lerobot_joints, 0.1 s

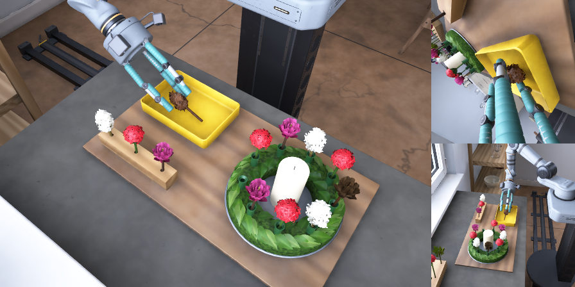R joints 36 -3 57 125 42 66 -122, 434 5 56, 2 85 -53, 19 -53 -83, 53. Torso joints 746. Camera 868 420 681, -48 -34 -81, -59 81 1
{"j1.pos": 35.7, "j2.pos": -3.3, "j3.pos": 57.3, "j4.pos": 125.4, "j5.pos": 42.4, "j6.pos": 66.0, "j7.pos": -122.4, "grip.pos": 42, "t1.pos": 746.0}

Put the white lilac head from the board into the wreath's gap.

{"j1.pos": 33.2, "j2.pos": -4.5, "j3.pos": 43.8, "j4.pos": 131.0, "j5.pos": 42.9, "j6.pos": 60.4, "j7.pos": -111.6, "grip.pos": 43, "t1.pos": 746.1}
